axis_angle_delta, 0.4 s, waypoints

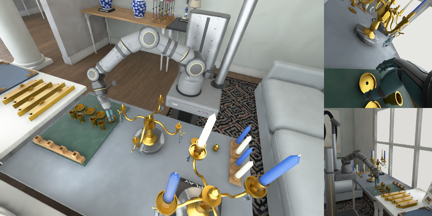R 350 -354 44, 0 1 -100, 72 70 0, 64, tips 12 1 105, 20 78 105, 5 77 105. Base. Camera 791 60 656, -69 -20 -70, -34 94 7

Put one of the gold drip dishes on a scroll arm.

position: 0.0 0.0 -1.1; rotation: -0.41 0.18 0.89 0.6; gripper: 6.4; thumb: 0.0 0.0 0.0; index: 0.0 0.0 0.0; middle: 0.0 0.0 0.0
base: 0.0 0.0 0.0
